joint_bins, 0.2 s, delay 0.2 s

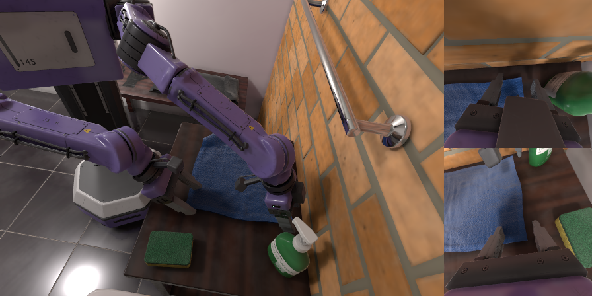R joints 85 -19 81 43 82 45 -12, 579 281 820, 31 61 -73, 89 -46 0, 60. L joints 102 -6 -55 54 65 -48 25, 695 503 820, 34 38 -86, 74 -67 1, 60. Torso joints 632. Camera 823 219 1314, -58 29 -76, 34 94 10

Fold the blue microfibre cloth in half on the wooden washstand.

121 124 126 121 127 122 129 101 120 131 127 122 127 138 126 101 128
